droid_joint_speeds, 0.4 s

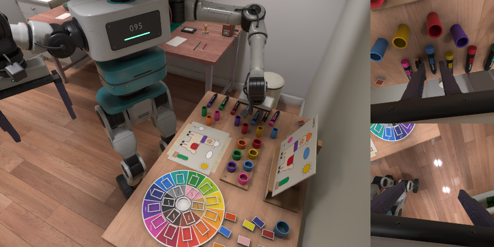R joints -2 114 21 115 -60 96 -149, 336 -381 337, 0 0 -100, 0 -100 0, 128. L joints 89 40 -116 84 -98 92 -20, 455 370 53, -20 45 -87, -92 -40 0, 33. Torso joints 377. Base. Camera 912 -332 759, -59 41 -70, 59 81 -2

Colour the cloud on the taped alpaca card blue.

[0.00, 0.00, 0.00, 0.00, 0.00, 0.00, 0.00, 0.00, -0.06, -0.03, -0.01, -0.06, -0.02, -0.05, 0.00, 0.74, 0.000, 0.000, 0.000, 0.000]
